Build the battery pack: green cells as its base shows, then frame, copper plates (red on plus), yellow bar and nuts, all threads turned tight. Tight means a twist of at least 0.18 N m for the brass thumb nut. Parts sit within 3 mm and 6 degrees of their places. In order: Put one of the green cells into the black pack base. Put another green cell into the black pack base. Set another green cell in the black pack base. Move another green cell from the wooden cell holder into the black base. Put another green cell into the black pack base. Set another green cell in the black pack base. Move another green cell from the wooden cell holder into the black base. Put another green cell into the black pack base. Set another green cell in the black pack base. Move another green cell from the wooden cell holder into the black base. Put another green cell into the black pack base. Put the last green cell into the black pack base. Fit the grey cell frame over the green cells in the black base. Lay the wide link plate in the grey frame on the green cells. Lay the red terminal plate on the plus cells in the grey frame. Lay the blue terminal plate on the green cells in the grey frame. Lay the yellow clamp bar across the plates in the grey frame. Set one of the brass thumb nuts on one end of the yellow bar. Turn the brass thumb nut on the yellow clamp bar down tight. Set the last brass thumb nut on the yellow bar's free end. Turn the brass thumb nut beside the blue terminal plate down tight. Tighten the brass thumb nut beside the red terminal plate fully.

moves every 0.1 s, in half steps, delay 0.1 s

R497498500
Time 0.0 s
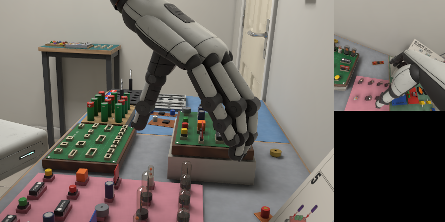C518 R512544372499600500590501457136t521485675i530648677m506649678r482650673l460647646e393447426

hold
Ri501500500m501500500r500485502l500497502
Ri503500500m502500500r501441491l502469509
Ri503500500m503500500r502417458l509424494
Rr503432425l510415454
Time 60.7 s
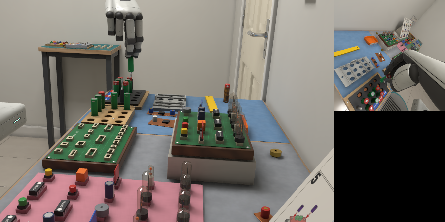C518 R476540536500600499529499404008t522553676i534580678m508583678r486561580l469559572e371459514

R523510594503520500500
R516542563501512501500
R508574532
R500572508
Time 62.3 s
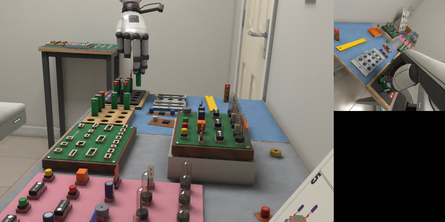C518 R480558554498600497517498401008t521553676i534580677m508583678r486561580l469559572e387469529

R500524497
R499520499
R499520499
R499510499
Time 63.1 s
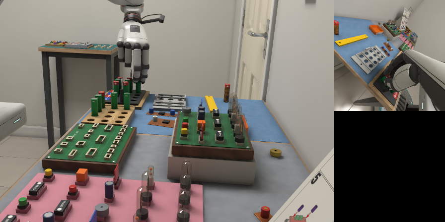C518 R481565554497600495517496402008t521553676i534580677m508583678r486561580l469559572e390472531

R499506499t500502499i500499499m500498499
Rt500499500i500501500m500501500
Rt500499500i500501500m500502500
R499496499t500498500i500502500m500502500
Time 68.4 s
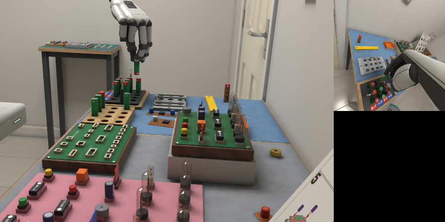C518 R480549545499600499564500423008t521551676i534580678m508580677r486561579l469559572e370459515

R499530499501500499500
R497512497
R497502497
hold
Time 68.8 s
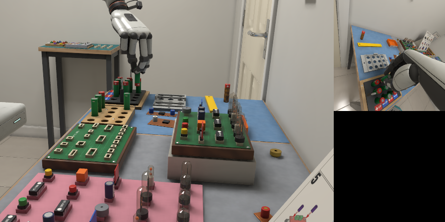C518 R480555546500600500564500423008t521551676i534580678m508580677r486561579l469559572e370460516

hold
hold
R497514497
R496530496500500497500
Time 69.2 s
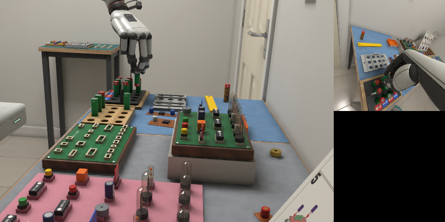C518 R480555546500600500564500423008t521551676i534580678m508580677r486561579l469559572e370460516

R497534497
R496528499
R499524499
R497522497
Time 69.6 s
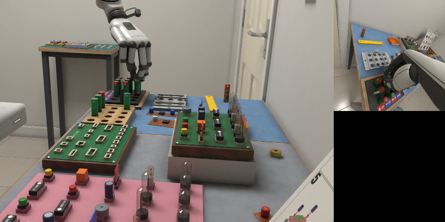C518 R479562545501600500564499423008t521551676i534580678m508580677r486561579l469559572e371460517

R499512499
R499500499500500500500
hold
hold
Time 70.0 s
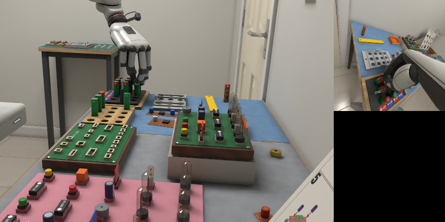C518 R479565545501600499564499423008t521551676i534580678m508580677r486561579l469559572e372460517

R499502499t501508497i499495498m500496498
R499506499t500503499i500498499m500499499
Rt500499500i500501500m500501500
Rt500499500i500502500m500502500
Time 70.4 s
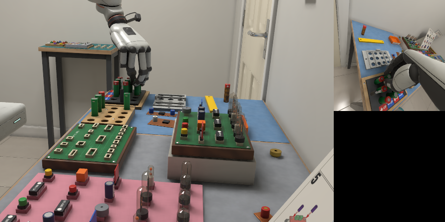C518 R479566545501600499564499423009t521550676i534580678m508581677r486561579l469559572e373461517

R499494499t500498500i500502500m500502500
R499490499t500498500i500502500m500502500
R497472497t500497500i500503500m500503500
R497450494500498500500i500504500m500503500r500499502l500499502
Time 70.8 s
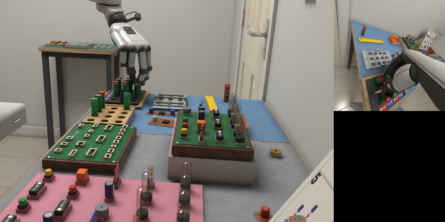C518 R479565545501600499564499423014t521548676i534583678m508583677r486561579l469559572e373460517

R497430483500486500500t501496500i500505500m500505500r500495505l501496504
R497430466500472500500r500499507l500499506
R495452436500460500500r500499505l501499504
R492482414500454500500r500500503l501499508
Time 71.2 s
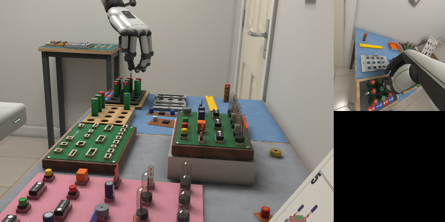C518 R479551538501600499577499437023t521544676i534589678m508589677r486559586l469557578e361457509

R490498401500450500500i499500500r500501505
R490498401500450500500r500501505
R492498414500458500500r500500503
R493498427501464499500r500499502l500500501
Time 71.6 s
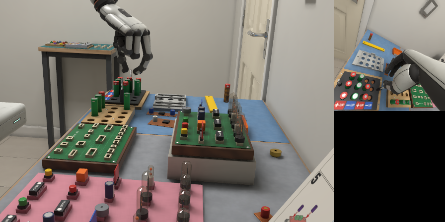C518 R477550520499600500594500465024t521544676i533589678m508589677r486559591l470555584e350456503

R493504429500468497500
R493516424499472499500r500499502
R493530427499478499500
R496534452499488499500
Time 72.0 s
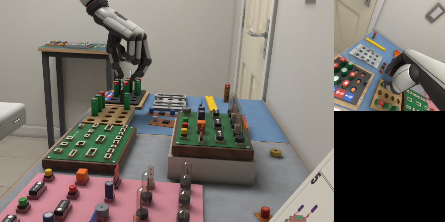C518 R476553505500600500599500488024t521544676i533589678m508589677r486558593l469555585e344456502

R497532480
R499520496
R499510499
hold
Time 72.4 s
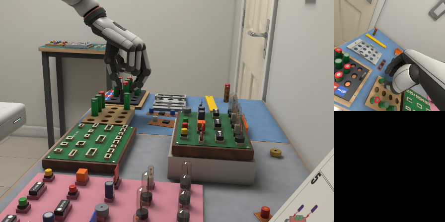C518 R476559501500600500600500491024t521544676i533589678m508589677r486557594l469555585e346456502

R499500499500500500500
R499498499
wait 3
R497508500
R496518501t500502500i500498500m501499500
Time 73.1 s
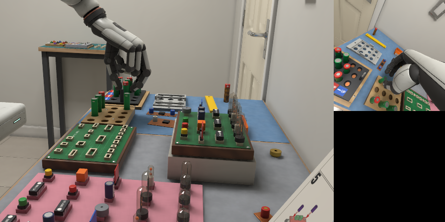C518 R476559501500600500600500491024t521544676i533589678m508589677r486557594l469555585e346456502

R496524501t500504500i500496500m501496500
R497524500
R499520499t500504500i500496500m500496500
R499514499t500503500i500496500m500496500
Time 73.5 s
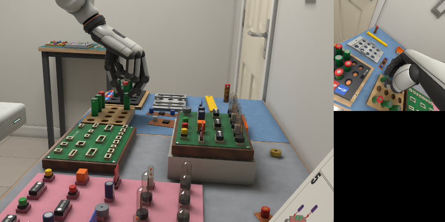C518 R475565501500600500600500491015t522548676i533585678m509585677r486557594l469555585e348456502

Rt500503500i500496500m500496500
Rt500504500i500496500m500496500
Rt500502500i500499500m499500500
Rt500507498i499498499m499499499r500500497l501500497
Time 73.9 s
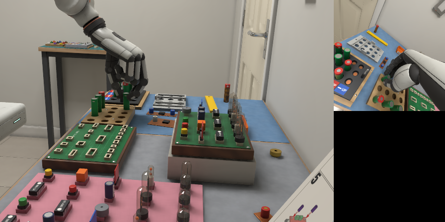C518 R475565501500600500600500491011t522549677i534581678m509582678r486557594l469555585e348456502

Rt501511496i499496498m499496498r500500496l501501496
Rt501511496i499495498m500495498r500500496
R500494500t501511497i499493498m500494498r500500496l501501496
R500472500t501510497r500500496
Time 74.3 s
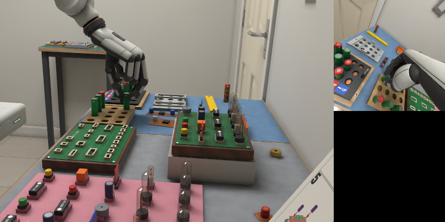C518 R475565501500600500600500491009t522552676i534582678m509582677r486557589l470557580e348456502

R499446499r500501496l501501497
R499418499r499501496l500501497
R499404501
R496408518r499501496l500501497
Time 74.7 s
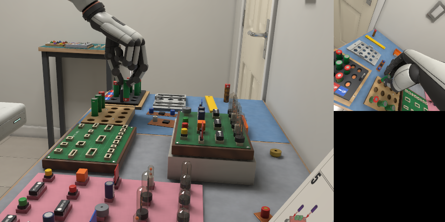C518 R475552501501600500600499491008t522552676i534581678m509581678r486558584l470558576e344456502

R491424538
R484456568r500501497l500501497
R480484592
R479502602r500502498
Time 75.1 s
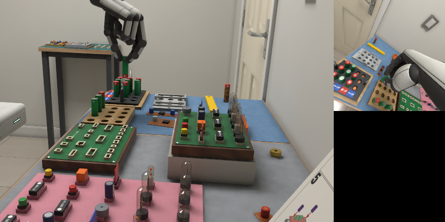C518 R473539512501600499600499491008t522552676i534581678m509581678r486559581l469559573e338456501

R480510595
R485542567
R492572531
R497572509
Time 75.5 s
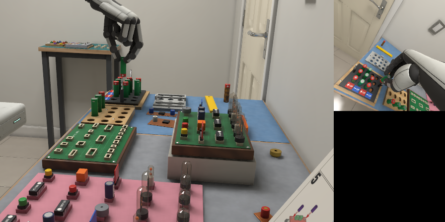C518 R469548529500600498600500491008t522552676i534581678m509581678r486560579l469559572e340456500

R499548501
R499526499503500500500
R499510499
hold
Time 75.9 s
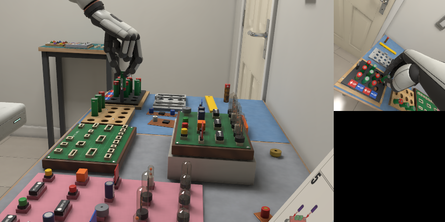C518 R469555530500600500600500491008t522552676i534581678m509581678r486560579l469559572e342456500

hold
hold
R500516497500500497500
R499532496500500494500
R499536496
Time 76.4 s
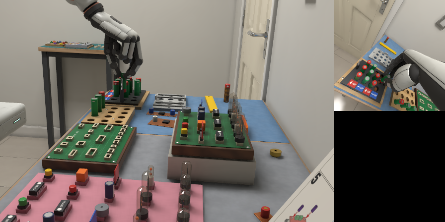C518 R469557529501600500600499491008t522552676i534581678m509581678r486560579l469559572e342456500

R499528499
R499526499
R499522499
R499512499
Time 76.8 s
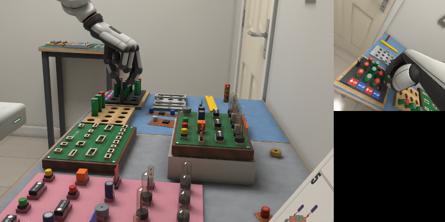C518 R469564529502600500600498491008t522552676i534581678m509581678r486560579l469559572e344456501

hold
hold
R499502499t500507498i499495498m500496498
R500506497t500503499i500498499m500499499
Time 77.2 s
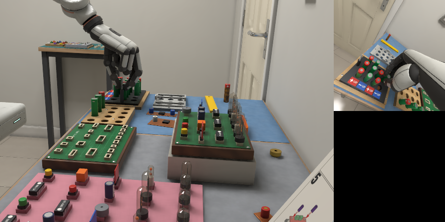C518 R469565529502600500600498491008t522551676i534581678m509581678r486560579l469559572e345456501

Rt500499500i500501500m500501500
Rt500499500i500502500m500502500
R499500499t500498500i500502500m500502500
R499492499t500498500i500503500m500503500
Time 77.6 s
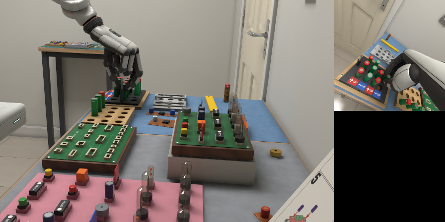C518 R470566529502600500600498491012t521550676i534583678m509583677r486560579l469559572e346456501

R499468499t500498500
R497444494t500497500i500503500m500503500r500499502l500499502
R488432478t500497500i500504500m500504500r500496504l500499504
R480436455t500497500r500498508l500498504
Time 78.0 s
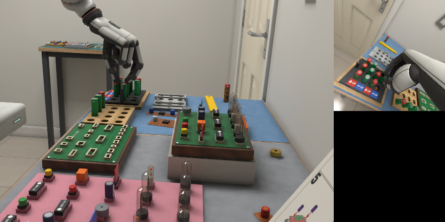C518 R469558528503600500600497491018t521547676i534586678m509586677r486559581l469559574e342456500

R466460428500500503500r500499506l501498508
R456488413r500500504
R453510407500500503500r500500503l500501504
R459520416499500504500r500500503l501500502
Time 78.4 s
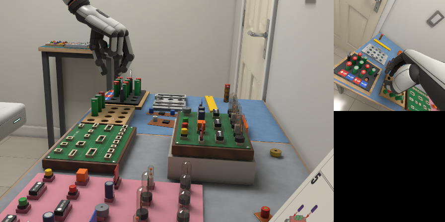C518 R461551513502600501600498491023t521545676i534589678m509589677r486557588l469556582e329458500

R472530442r500500503l501500502
R487536470r500500503l501499502
R496526490r500500503
R499512496
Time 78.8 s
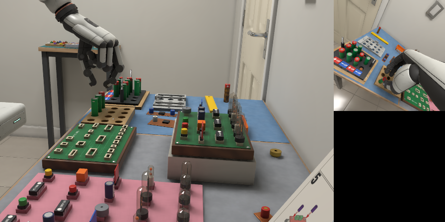C518 R456558502500600500600500491023t521544676i534589678m509589677r486557592l470556584e325459503

hold
hold
R500500500
hold
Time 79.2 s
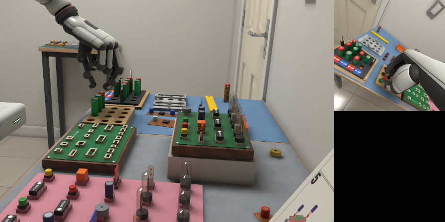C518 R456558502500600500600500491023t521544676i534589678m509589677r486557593l470556584e325459503

hold
R500510500
R500522500t500501500i500498500m500498500
R500528500t500503500i500495500m500496500
R500526500
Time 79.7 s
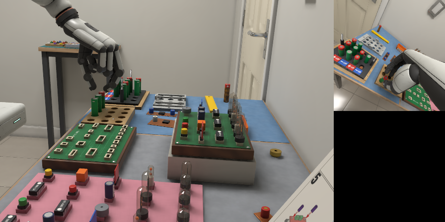C518 R456561502500600500600500491023t521545676i534589678m509589677r486557593l470556584e327458503

R500518500t500503500i500495500m500496500
R500512500t500503500i500495500m500496500
Ri500495500m500496500
R499502499t500503500i500495500m500496500
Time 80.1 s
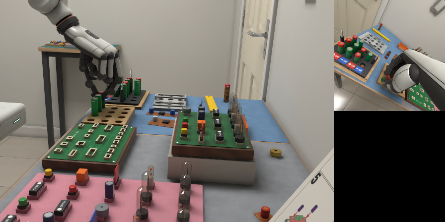C518 R456565503500600500600500491013t521548676i534582678m509583678r486557593l470556584e329458502

Rt500499500i500499500m500501500
Rt500505499i499498499m500499499r500500499l500500499
Rt501509497i499497498m500497498r500500496l501500496
Rt501510497i499496498m500496498
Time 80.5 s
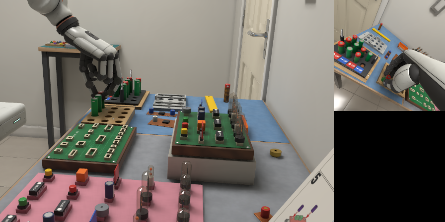C518 R456565502500600500600500491011t521549676i534580678m509582678r486557593l470556584e329458503

Rt501506498i499497499m500497499r500500496l501501496
Rt501506499i499496499m500496499r500500496l501501496
R500484500r500500496
R500460500r500501496l500501497
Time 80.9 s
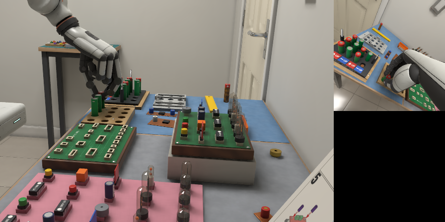C518 R456565502500600500600500491009t522550676i534580678m509582677r486557587l470557578e328458503

R500430500500502500500t500507498r500501496l500501497
R499408499500508500500t500508497m500496498r499501496l500501497
R504408507500520500500t500509497i499495498m500495498r499501497l500501497
R516422524501532501500t501510497i499494498r499502498
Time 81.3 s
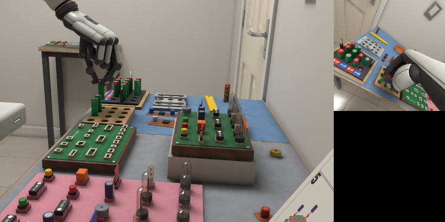C518 R456552503500600500599500489009t522551676i534579678m509582678r486558583l470558575e323459502

R527446541500538503500r500502498l500501498
R542472560499540501500
R551492577500542500500r500502499
R554500586500544500500
